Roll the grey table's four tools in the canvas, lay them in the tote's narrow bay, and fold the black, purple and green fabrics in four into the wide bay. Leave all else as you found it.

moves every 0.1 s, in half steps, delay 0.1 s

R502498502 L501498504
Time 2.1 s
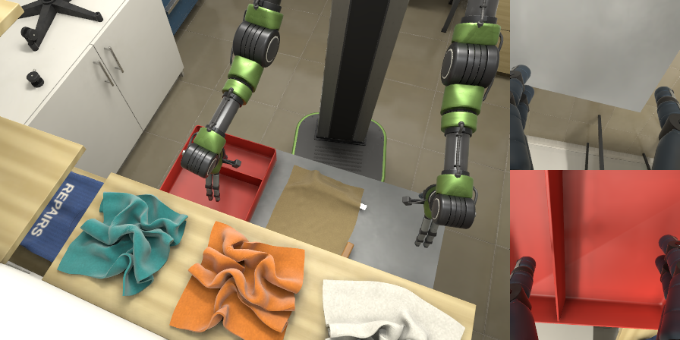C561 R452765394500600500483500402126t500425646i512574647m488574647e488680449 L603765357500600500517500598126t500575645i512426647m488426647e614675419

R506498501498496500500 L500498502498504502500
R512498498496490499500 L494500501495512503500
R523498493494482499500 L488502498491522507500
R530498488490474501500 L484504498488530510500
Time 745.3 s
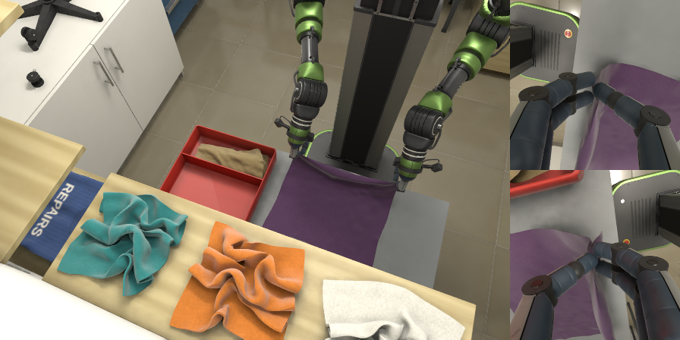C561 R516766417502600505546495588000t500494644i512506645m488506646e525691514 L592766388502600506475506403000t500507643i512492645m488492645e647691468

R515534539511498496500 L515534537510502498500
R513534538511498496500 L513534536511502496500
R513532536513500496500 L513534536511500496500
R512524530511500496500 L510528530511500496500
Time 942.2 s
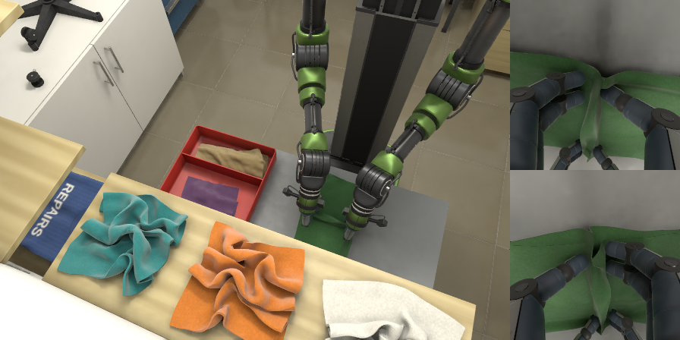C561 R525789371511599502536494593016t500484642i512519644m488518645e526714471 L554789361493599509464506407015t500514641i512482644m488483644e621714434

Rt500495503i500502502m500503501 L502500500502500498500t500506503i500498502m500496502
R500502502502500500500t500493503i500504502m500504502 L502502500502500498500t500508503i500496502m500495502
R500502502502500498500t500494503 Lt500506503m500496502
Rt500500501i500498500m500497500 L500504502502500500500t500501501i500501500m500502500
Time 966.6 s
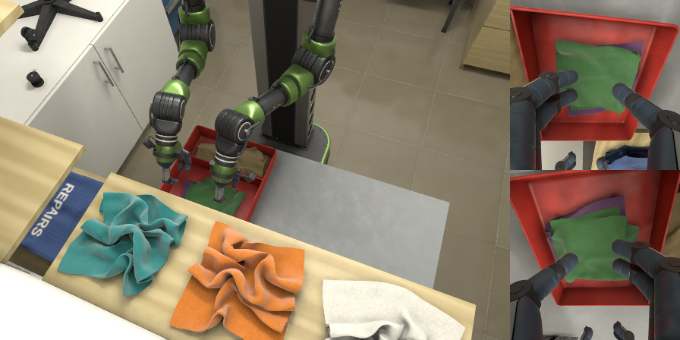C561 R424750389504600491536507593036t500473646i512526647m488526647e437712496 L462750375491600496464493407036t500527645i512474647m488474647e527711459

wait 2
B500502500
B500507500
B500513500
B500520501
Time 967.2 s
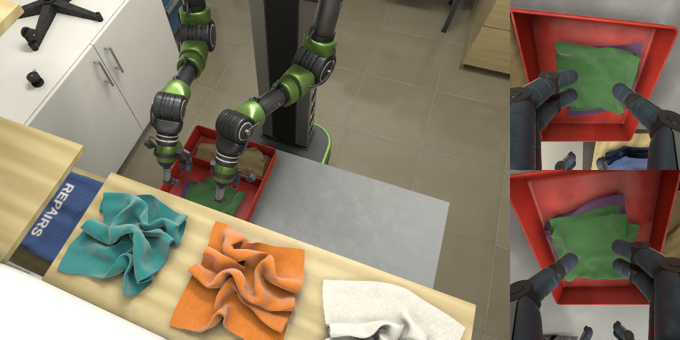C561 R426750389504599491536507593036t500473646i512526647m488526647e438712495 L463750374492600496464493407036t500527645i512474647m488474647e528711459

B500528501
B500535501
B500541500
B500546501
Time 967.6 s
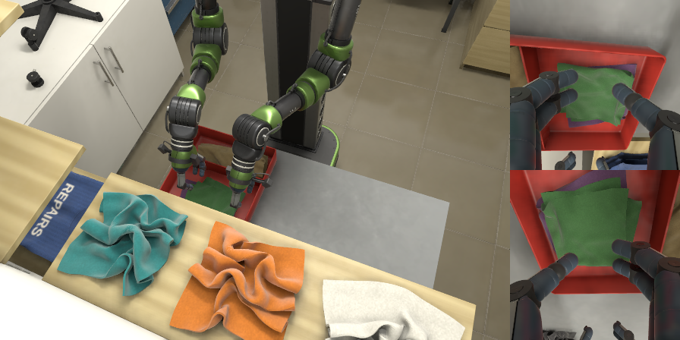C561 R438750384504599491536507593036t500473646i512526647m488526647e449712491 L475750370492600496465493407036t500527645i512474647m488474647e539711455

B499551501
B499556501
B500560501
B500563502
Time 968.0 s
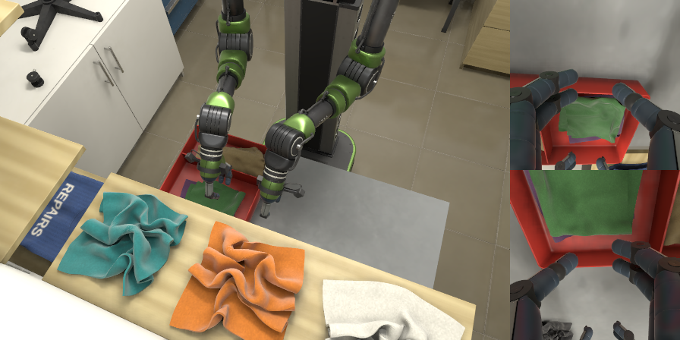C561 R460750376504599491536507593036t500473646i512526647m488526647e469712484 L497750362492600496465493407036t500527645i512474647m488474647e559711448

B500566502
B500569501
B500570501
B499571501
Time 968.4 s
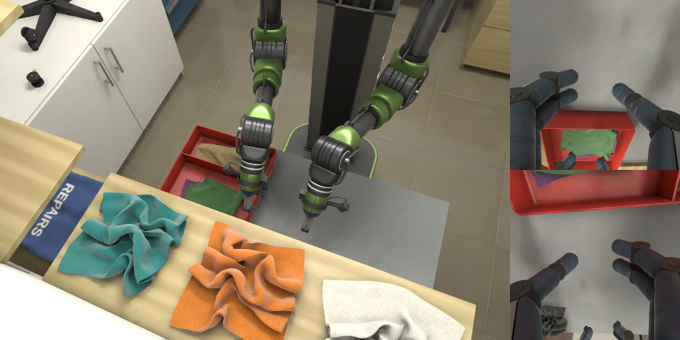C561 R487750366504600491536507593036t500473646i512526647m488526647e496712473 L525750351492600496465493406036t500527645i512474647m488474647e586711438

B499571502
B500570502
B500568502
B500566501
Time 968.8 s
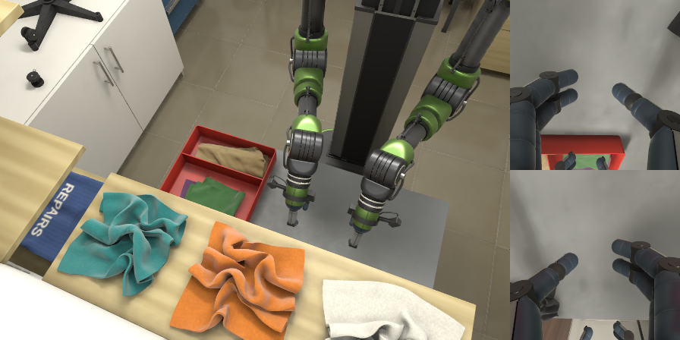C561 R517750355504600491535507593036t500473646i512526647m488526647e524712463 L554750341491600496466493406036t500527645i512474647m488474647e615711428

B500563501
B500560501
B499555501
B499550501
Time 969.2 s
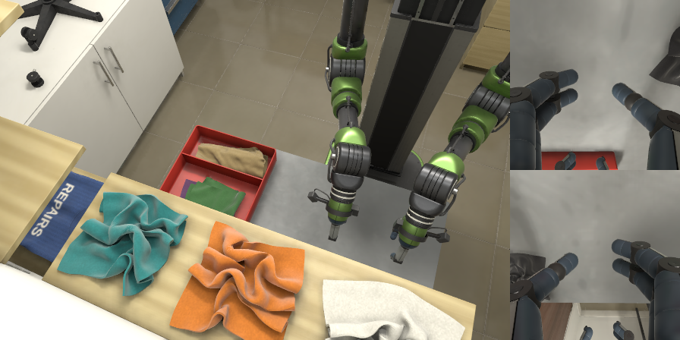C561 R543750345504600491535507593036t500473646i512526647m488526647e550712453 L580750331491600496466493406036t500527645i512474647m488474647e641711418

B500545501
B500540501
B500533501
B500526501
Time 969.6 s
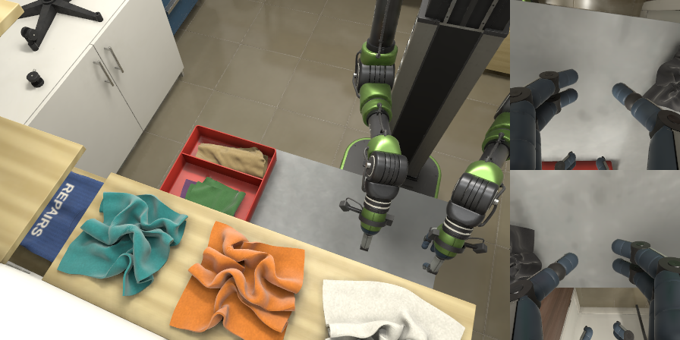C561 R561750339504600491534507594036t500473646i512526647m488526647e569712446 L598750325491600496466493406036t500527645i512474647m488474647e660711412

B500519500
B500512500
B500505500
hold
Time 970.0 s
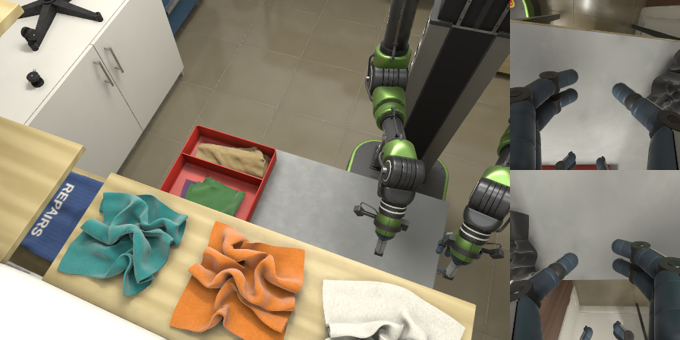C561 R568750336504600491534507594036t500473646i512526647m488526647e577712443 L605750323491600496466493406036t500527645i512474647m488474647e668711409

hold
hold
hold
hold
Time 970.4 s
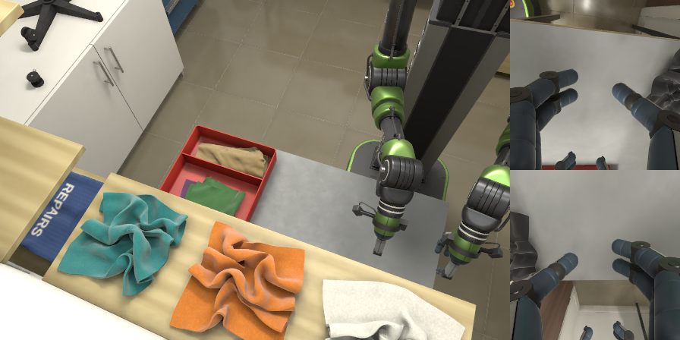C561 R567750337504599491534507594036t500473646i512526647m488526647e578712443 L604750323492600495466493406036t500527645i512474647m488474647e668711409

hold
hold
hold
R500498502e499510496 L500498502e497510495
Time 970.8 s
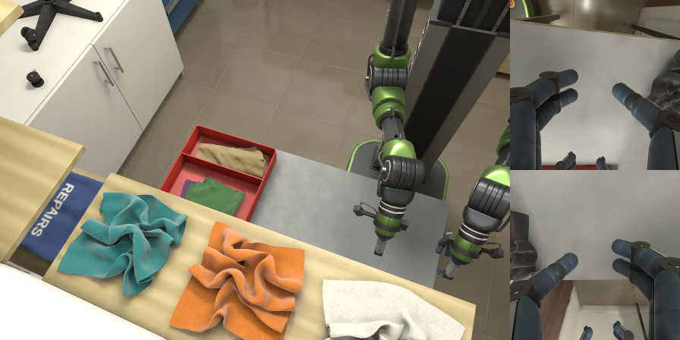C561 R567750337504600491534507594036t500473646i512526647m488526647e578712443 L605750323491600496466493406036t500527645i512474647m488474647e668711409

Re499516494 Le497516495
Re499522492 Le495522493
Re499522492 Le495522493
Re499526490 L502496502e495526493
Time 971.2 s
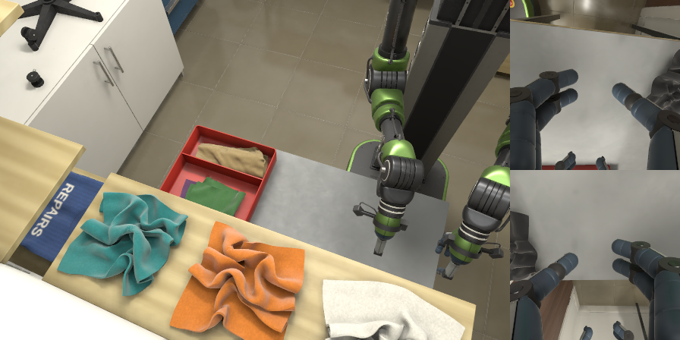C561 R567750337504600491534507594036t500473646i512526647m488526647e578714443 L605750323491600495466493406036t500527645i512474647m488474647e668714408

R500496502e499530490 Le493530491
Re500534488 L500496502e492534489
Re498536486 Le492536489
Re498540484 Le490538486
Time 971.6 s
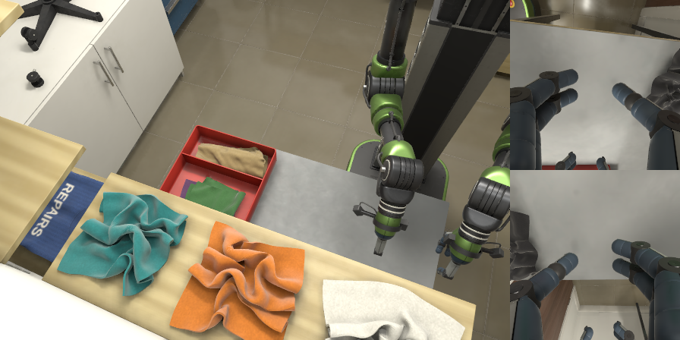C561 R567750337504599491534507594036t500473646i512526647m488526647e577719441 L605750323491600495466493406036t500527645i512474647m488474647e667719407

R502498502e499542482 Le490542486
Re499544480 Le488544484
Re499544478 Le488544484
Re499544478 Le487544482
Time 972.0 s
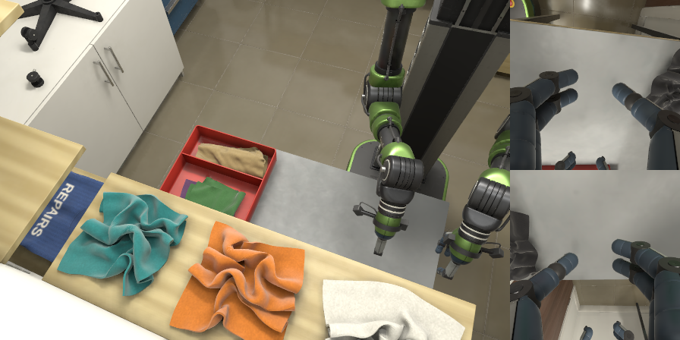C561 R567750337504599491534507594036t500473646i512526647m488526647e577727439 L605750323491600495467493406036t500527645i512474647m488474647e666726406

Re498544475 Le487542482
Re498542475 Le485542480
Re498542473 Le485542480
Re498542473 Le485542480
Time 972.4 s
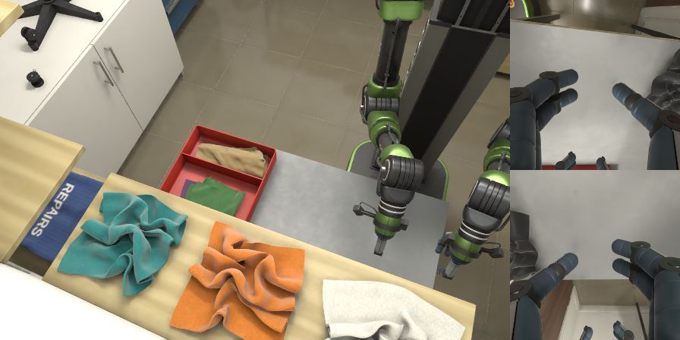C561 R567750337504599491534507594036t500473646i512526647m488526647e577735435 L605750323491600495466493406036t500527645i512474647m488474647e664734403

Re498542471 Le485540478
Re498540471 Le483540477
Re498540471 Le483538477
Re498538469 Le483538477
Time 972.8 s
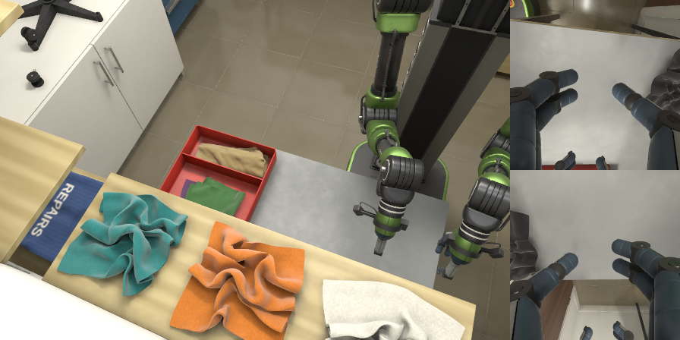C561 R567750337504599491534507594036t500473646i512526647m488526647e577742431 L605750323491600495467493406036t500527645i512474647m488474647e661742399

Re498538469 Le481536475
Re499536467 Le481536475
Re497536467 Le481536475
Re497536467 L502500502e481534475
